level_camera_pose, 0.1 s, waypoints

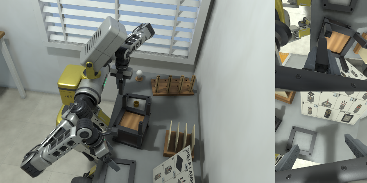R -60 913 517, 50 87 -7, 31 -25 -92, 110. L -50 921 959, -3 99 -16, 97 -1 -24, 21. Base. Camera 1245, 3 70 71, 100 -5 0
R485728379550587493531475408110 L487730490497599484597499476021 B500500500

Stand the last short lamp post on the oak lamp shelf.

L483741472497598483598499480000
